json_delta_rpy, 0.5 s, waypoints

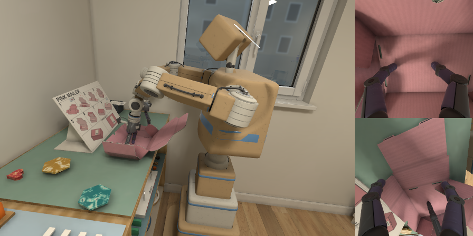R 462 -158 63, 9 18 -98, -92 40 -1, 126, tips 0 -72 146, 0 70 147. L 457 34 30, 14 1 -99, -3 -100 -1, 75, tips 0 47 146, 0 -45 146. Base. Camera 181 823 530, 5 -93 -37, -99 -9 8

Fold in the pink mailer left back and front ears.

{"right": {"position": {"x": 20.8, "y": -6.9, "z": -3.1}, "rotation": {"roll": 0.2, "pitch": 0.1, "yaw": 20.2}, "thumb": {"thumb_x": 0.0, "thumb_y": -0.1, "thumb_z": 0.0}, "index": {"index_x": 0.0, "index_y": 1.0, "index_z": -1.0}}, "left": {"position": {"x": -0.4, "y": -0.1, "z": -11.5}, "rotation": {"roll": -0.4, "pitch": 0.2, "yaw": 0.0}, "grip": 0.58, "thumb": {"thumb_x": 0.0, "thumb_y": 0.8, "thumb_z": 0.4}, "index": {"index_x": 0.0, "index_y": 3.1, "index_z": 1.3}}}
